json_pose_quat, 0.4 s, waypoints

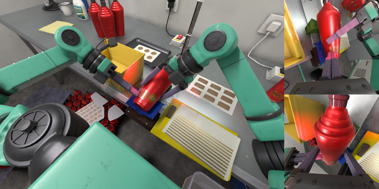R 340 160 88, -30 49 -82, 9 -84 -54, 76. L 286 201 102, 21 -75 -62, -20 -66 73, 1. Camera 110 44 414, 48 34 -81, 58 -81 0
{"right": {"position": [0.340, 0.160, 0.088], "rotation": [0.270, -0.950, -0.088, 0.134], "gripper": 0.076}, "left": {"position": [0.286, 0.201, 0.102], "rotation": [0.411, 0.900, -0.047, 0.138], "gripper": 0.001}}

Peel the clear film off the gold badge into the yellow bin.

{"right": {"position": [0.340, 0.162, 0.084], "rotation": [0.269, -0.950, -0.085, 0.133], "gripper": 0.066}, "left": {"position": [0.287, 0.196, 0.102], "rotation": [0.386, 0.911, -0.048, 0.139], "gripper": 0.000}}
